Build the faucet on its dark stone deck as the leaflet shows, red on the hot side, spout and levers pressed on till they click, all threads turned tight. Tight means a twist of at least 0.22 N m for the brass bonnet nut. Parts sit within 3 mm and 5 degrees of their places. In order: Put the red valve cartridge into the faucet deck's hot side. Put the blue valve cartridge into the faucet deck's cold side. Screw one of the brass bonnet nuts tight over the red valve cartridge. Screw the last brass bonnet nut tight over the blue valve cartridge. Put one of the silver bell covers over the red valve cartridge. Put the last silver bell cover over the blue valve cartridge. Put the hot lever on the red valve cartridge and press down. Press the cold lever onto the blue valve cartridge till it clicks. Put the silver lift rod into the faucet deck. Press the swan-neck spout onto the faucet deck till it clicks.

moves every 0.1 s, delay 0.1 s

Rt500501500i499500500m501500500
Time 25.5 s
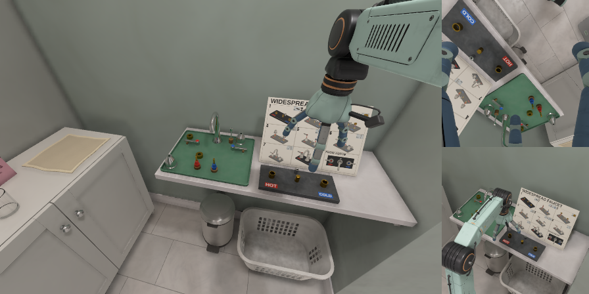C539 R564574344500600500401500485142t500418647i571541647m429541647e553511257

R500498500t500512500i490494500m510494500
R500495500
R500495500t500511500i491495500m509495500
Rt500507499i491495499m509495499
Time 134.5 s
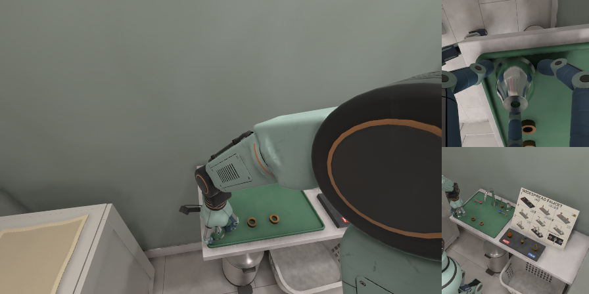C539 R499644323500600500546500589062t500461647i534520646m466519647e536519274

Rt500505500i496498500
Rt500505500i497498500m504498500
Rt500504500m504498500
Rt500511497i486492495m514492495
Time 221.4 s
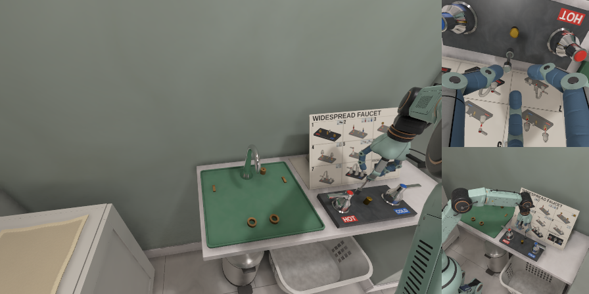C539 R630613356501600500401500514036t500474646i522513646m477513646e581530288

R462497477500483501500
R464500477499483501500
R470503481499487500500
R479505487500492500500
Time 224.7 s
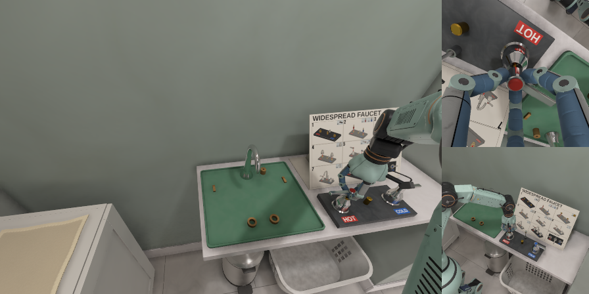C539 R610622344500600500401500485016t500483646i514510646m488507645e569520278

R500494500
Rt500523487i473481479m525485481
Rt500525485i470480476m528484478
Rt500528482i468478472m530482474
R500500500500496500500
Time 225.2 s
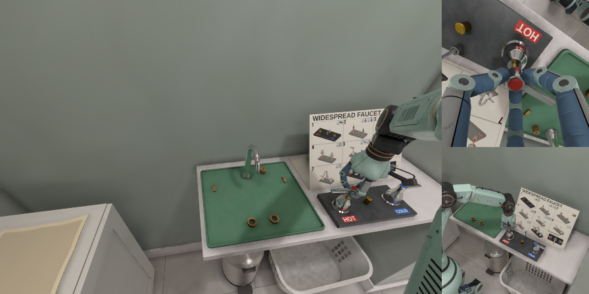C539 R610619344500600500401500485016t500483646i514509646m489507645e568520277

R501501501500490500500t500527483m530482475
R501502501500489500500
R500503500500493500500
R499504500500497500500
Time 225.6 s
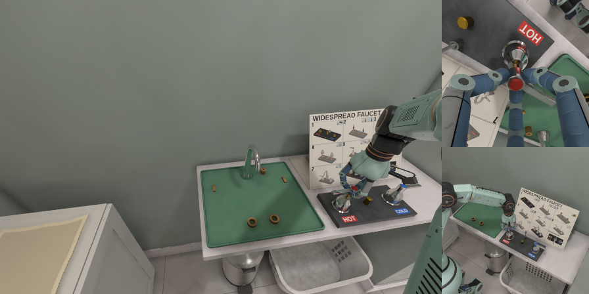C539 R611620344500600500403500474015t500483646i514509646m489507645e569520277

R500504500
R500505500
R500506500
R500506500
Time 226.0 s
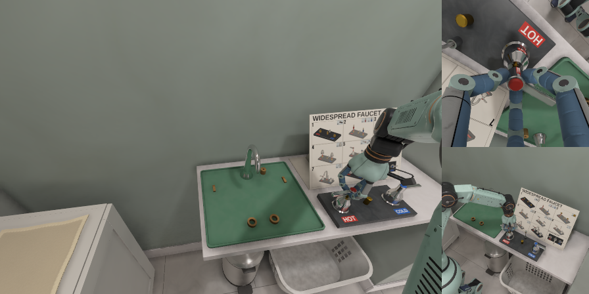C539 R611622344500600500404500471015t500483646i514509646m489507645e569520278

R500506500i468477472m529482476
R500507500
R500507500
R500505500
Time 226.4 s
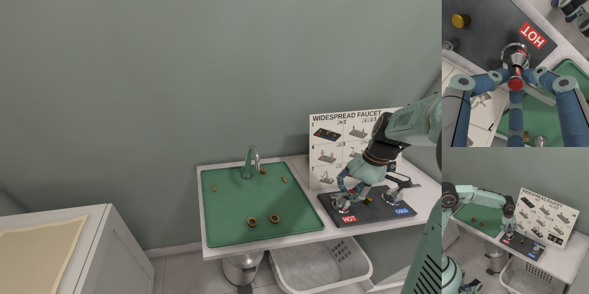C539 R611625344500600500404500471015t500483646i514509646m489507645e570521279

hold
hold
hold
R501500500500501500500
R501500500500502500500
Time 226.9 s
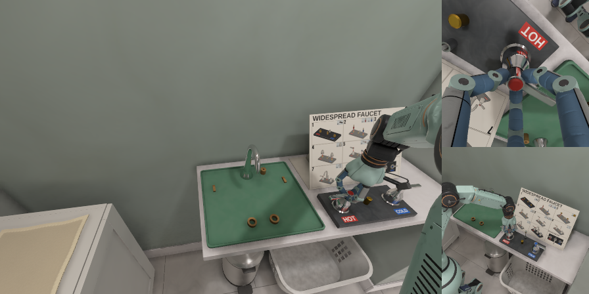C539 R610626344500600500404500471015t500483646i514509646m489507645e570521279

R501500500500502500500
hold
Ri468476471m528482477
hold
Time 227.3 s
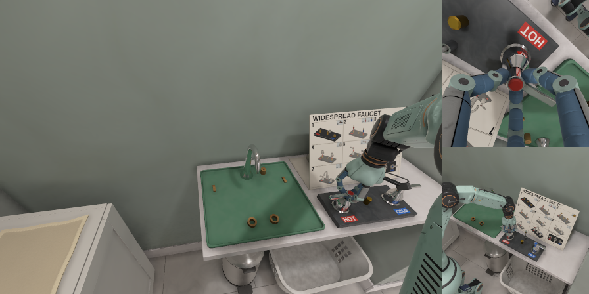C539 R611626344500600500404500474015t500483646i514509646m489507645e570521279

Rt500521488i474482480m522485484
Rt500508497i490493495m508495496
Rt500499500i501500500m499500500
Rt500497500i503501500m498502500
R500501500t500495500i504502500m497502500
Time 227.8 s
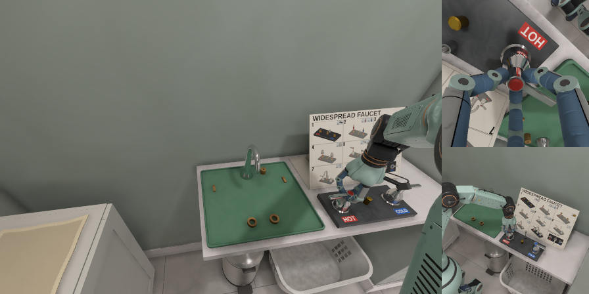C539 R611626344500600500404500474019t500482646i515511647m487508646e570521279

hold
Rt500499500
Rm497501500
Rt500499500i502500500m496501500
Rm496502500
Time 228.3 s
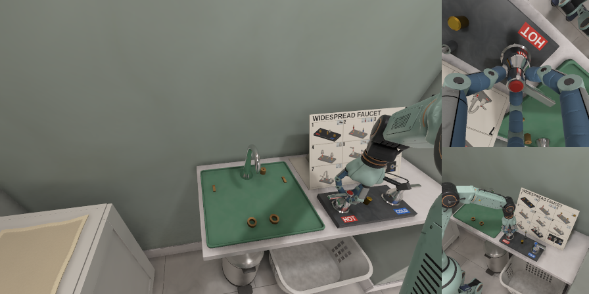C539 R611626344500600500404500474025t500478646i518512647m485510646e570521279

R500499500m497501501
R500494500m498501501
R500489500
R500486499
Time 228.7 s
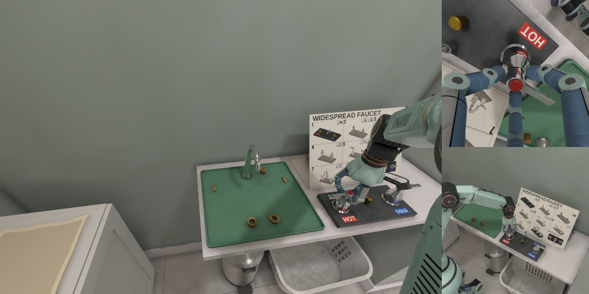C539 R611625344500600500404500474030t500477646i520512647m480511646e570521279

R501486499
R501491499
hold
hold
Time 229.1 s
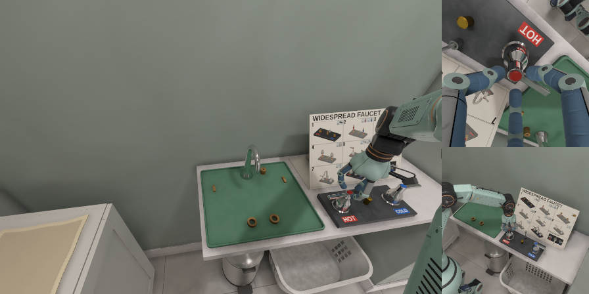C539 R611620344500600500404500474030t500477646i520512647m480512647e569520277

Rt500504500i496497500m504497500
hold
Ri496497500m505497500
Rt500504501i496497500m505497500
Rt500504501i496497500m505498500
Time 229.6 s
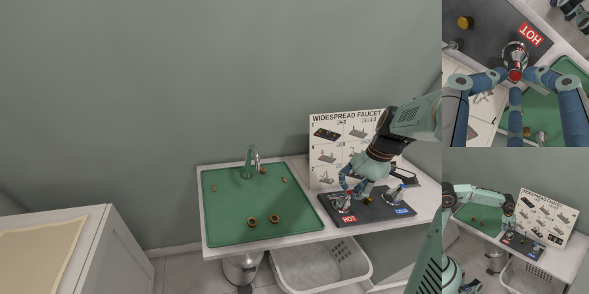C539 R611620344500600500404500474022t500481646i517510647m484509647e569520277

Rt500504500i496497500m505497500
Rt500506500i495497500m505497500
Rt500506500i495497500m505497500
Rt500505500i495498500m505497500
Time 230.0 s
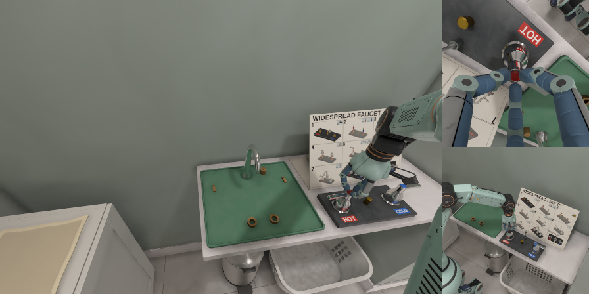C539 R611620344500600500404500474012t500485647i512507647m489506647e569520277

Rt500506500i495497500m505497500
Rt500506500i495497500m505497500
Rt500506500i495497500
Rt500505497i494496496m507496496
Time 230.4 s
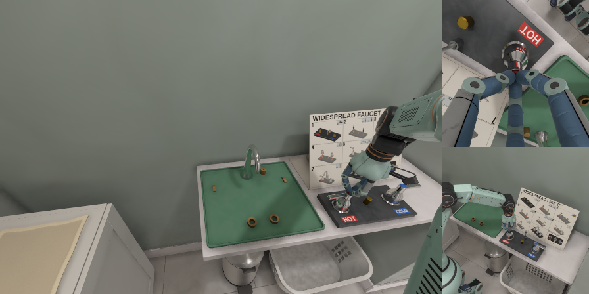C539 R611620344500600500404500474001t500492647i508504648m493504648e569520277

R499500501t500505497i493496496m507496496
R498501502i494497497m506497497
R499503502t500506497i493496496m507496496
R500504501
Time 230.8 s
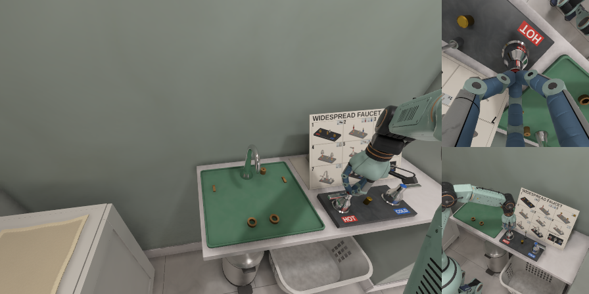C539 R610620344500600500404500474000t500492647i507503647m494503648e569520277

R500505501
R499505501i493497497m508495496
R499506501
R500506501m508496496
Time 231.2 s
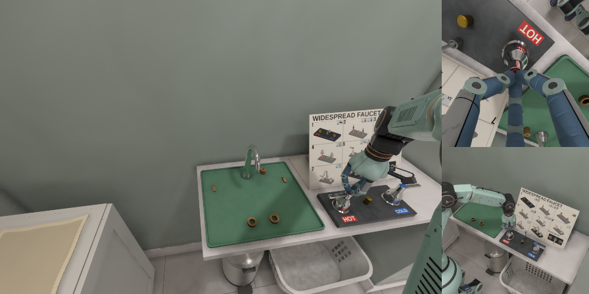C539 R611620345500600500404500474000t500492647i507503647m494503648e569520278

R500507501
hold
R500508501m507497496
Rt500505497i493498497
R500509501
Rt500508496i490496495m510495494
R500510501i490496496m511495495
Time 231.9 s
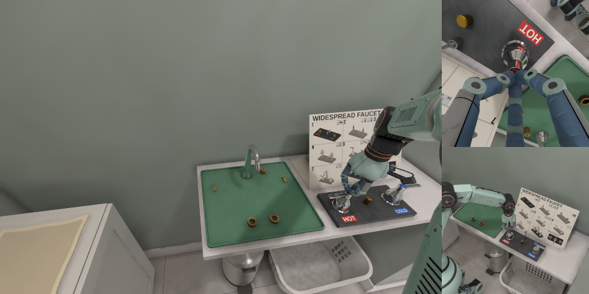C539 R611620345500600500404500474000t500492647i507502647m494503647e569520278

hold
hold
Rt500509496m511494494
hold
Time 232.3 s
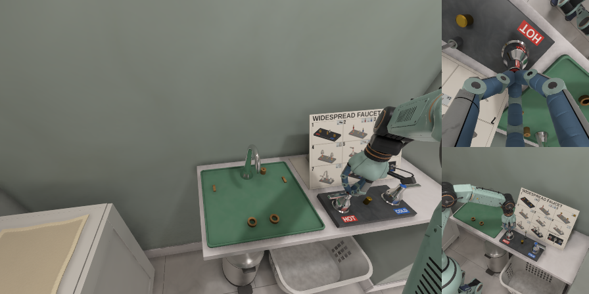C539 R611620345500600500404501474000t500492647i507502647m494503648e569520278

hold
R500511501
R500512502t500509496
hold
R500512502
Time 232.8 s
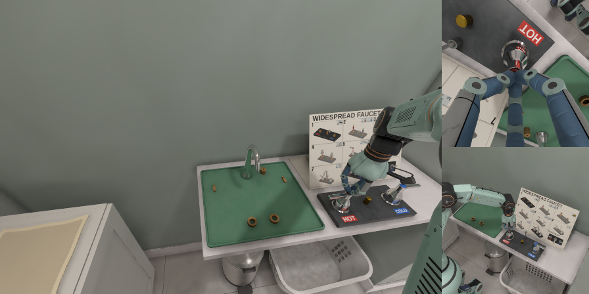C539 R610620345501600500404501474000t500492647i507502647m494503648e569520278

hold
R500513502
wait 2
R500512502
R500511502
R500509502
R500507502
R500505501
R500504501
R500502501
R500501501
